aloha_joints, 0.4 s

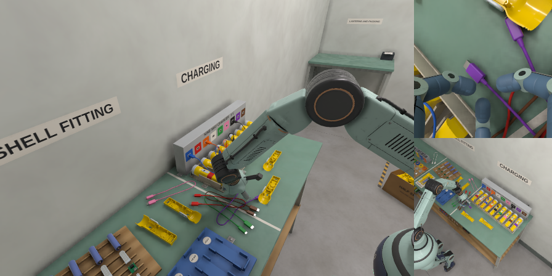R joints -14 47 89 -46 52 -47, 530 -3 30, 4 -54 -84, -6 84 -54, 23, tips 0 -17 133, 21 12 133, -15 8 133. Torso joints 268. Base. Camera 243 573 679, 52 -67 -53, -80 -59 -4
[-0.236, 0.816, 1.552, -0.795, 0.911, -0.822, 0.17, 0.000, -0.017, 0.133, 0.021, 0.012, 0.133, -0.015, 0.008, 0.133, 0.268, 0.000, 0.000, 0.000]

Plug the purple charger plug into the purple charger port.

[-0.235, 0.843, 1.499, -0.778, 0.960, -0.809, 0.08, 0.000, -0.013, 0.129, 0.011, 0.007, 0.128, -0.008, 0.004, 0.128, 0.268, 0.000, 0.000, 0.000]
